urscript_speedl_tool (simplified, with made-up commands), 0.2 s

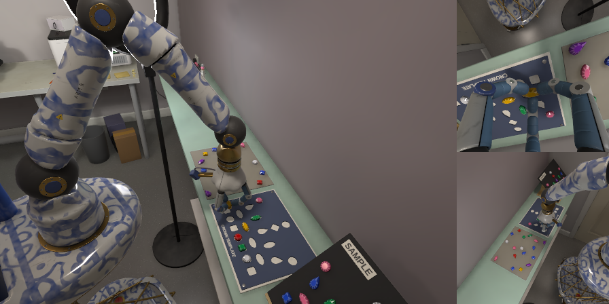R 5 591 527, -1 100 0, 50 0 86, 16, tips 0 -16 133, 14 8 132, -14 8 133. Base. Camera 1467, 1 60 80, 100 -1 0

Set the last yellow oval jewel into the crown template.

speedl(in_tool([-0.190, -0.105, 0.003, -0.01, -0.01, -0.35]), a=5)
rq_move(253)
set_thumb([0.000, 0.000, 0.000])
set_index([0.000, 0.000, 0.000])
set_middle([0.000, 0.000, 0.000])
set_base([0.000, 0.000, 0.00])
